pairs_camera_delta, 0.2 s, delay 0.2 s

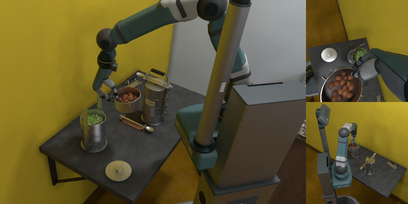R -151 -17 1145, 49 67 55, -87 41 27, 0, tips 15 39 124, 22 54 125, 4 54 125. Base. Camera 964, 9 -79 -60

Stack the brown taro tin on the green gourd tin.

position x=-82 y=-50 z=+4 rotation rx=-2.2 ry=+13.7 rz=+8.9 grip=-1 thumb thumb_x=+1 thumb_y=+9 thumb_z=-3 index index_x=-1 index_y=-6 index_z=-2 middle middle_x=+0 middle_y=-3 middle_z=-1 | base forward=+0 left=+0 turn_left=+0.0
